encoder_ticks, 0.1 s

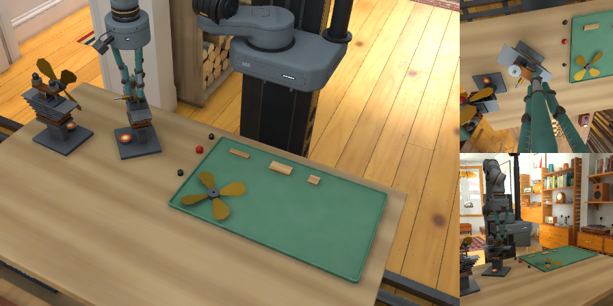R joints 65 -53 14 109 -18 67 116, 435 -206 203, 0 1 -100, -55 83 1, 25. Torso joints 789. Base. Camera 1233 449 899, -67 -32 -67, -45 89 3
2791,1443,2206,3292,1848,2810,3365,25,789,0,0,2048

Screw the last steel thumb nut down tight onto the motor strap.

2792,1441,2201,3299,1849,2807,3372,40,789,0,0,2048
